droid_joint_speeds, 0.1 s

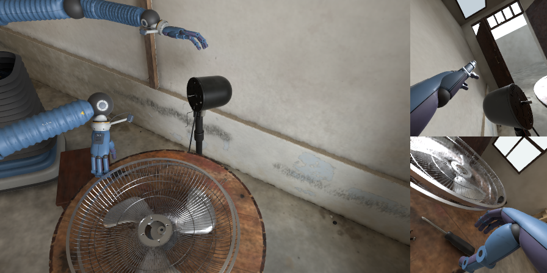R joints 114 81 -93 98 58 -112 121, 656 -753 740, 3 -1 -100, -33 -94 0, 73, tips 15 -1 143, 23 87 142, 6 86 142, -11 87 137. L joints 113 -8 -83 42 87 -20 23, 1034 -393 939, 25 -64 -72, -71 39 -59, 0, tips 62 -120 84, 33 -128 136, -18 -139 134, -20 -125 135. Torso joints 113. Camera 765 -1476 1616, 23 65 -73, 96 -29 5

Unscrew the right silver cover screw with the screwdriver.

[-0.08, 0.00, -0.01, 0.00, -0.01, 0.07, 0.04, 0.46, 0.000, 0.000, 0.000, 0.000, -0.031, 0.000, 0.000, -0.035, 0.000, 0.000, -0.036, 0.000, 0.00, 0.00, 0.00, 0.00, 0.00, 0.00, 0.00, 1.00, 0.000, 0.000, 0.000, 0.000, 0.000, 0.000, 0.000, 0.000, 0.000, 0.000, 0.000, 0.000, 0.000]
